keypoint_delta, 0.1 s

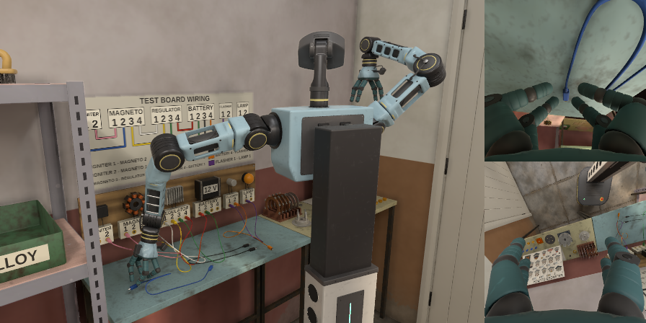R 539 67 1530, 0 100 0, -93 0 -38, 112, tips 19 -66 131, 19 66 131, -19 66 131, -19 -66 131. L -367 669 1109, -22 94 -27, 79 0 -62, 29, tips 19 23 109, 19 -23 109, -19 -18 131, -19 18 131. Base. Camera 692, 0 22 98, 100 1 0

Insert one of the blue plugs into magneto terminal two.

L500512500503500498496499504t500501500i500499500m500500500r500500500 B500500500
